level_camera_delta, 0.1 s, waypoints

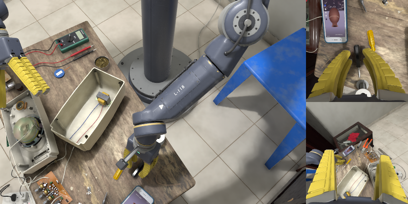R -325 601 295, 32 50 -80, -92 38 -13, 110. L -45 909 208, -17 94 -28, -82 3 58, 32. Camera 946, 1 89 45, 100 -1 0

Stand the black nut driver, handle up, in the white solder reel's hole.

R500500500500500500500 L496501493501499498499
